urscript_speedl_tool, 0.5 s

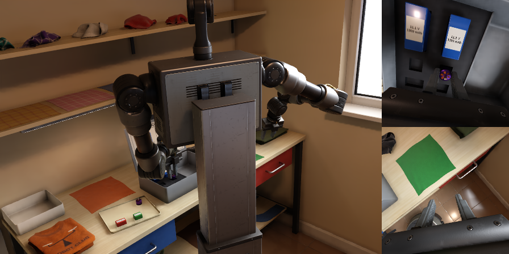R 348 762 1750, -14 90 40, 95 0 32, 46. L -154 888 1622, -1 100 0, 73 1 69, 27. Base. Camera 1746, -3 36 93, 100 7 0

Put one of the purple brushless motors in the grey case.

speedl(in_tool([0.000, 0.000, 0.000, 0.00, 0.00, 0.00]), a=5) # right
rq_move(147) # right
speedl(in_tool([0.000, -0.001, 0.016, 0.00, 0.00, 0.00]), a=5) # left
rq_move(211) # left
set_base([0.000, 0.000, 0.000])
